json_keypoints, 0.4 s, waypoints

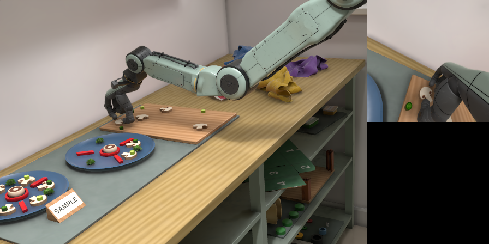R 866 -31 25, 3 -1 -100, 96 -28 3, 26, tips 22 25 129, 22 87 130, 8 53 89, -14 48 80. Base. Camera -275 1278 627, 53 -78 -34, -84 -53 -10
{"arm": {"points": [863.4, -30.0, 144.9, 844.4, -24.4, 24.4, 888.4, -37.3, 25.6], "thumb": [22.0, 25.0, 129.1], "index": [22.1, 87.1, 130.4], "middle": [8.3, 52.8, 89.1], "ring": [-13.6, 48.5, 79.7]}, "base": [0.0, 0.0, 0.000]}

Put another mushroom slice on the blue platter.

{"arm": {"points": [863.7, -30.5, 136.9, 847.8, -25.1, 16.5, 885.0, -36.6, 17.4], "thumb": [22.0, 28.2, 129.0], "index": [22.5, 82.4, 130.0], "middle": [8.3, 52.8, 86.6], "ring": [-13.6, 48.7, 78.1]}, "base": [0.6, 0.0, -0.001]}
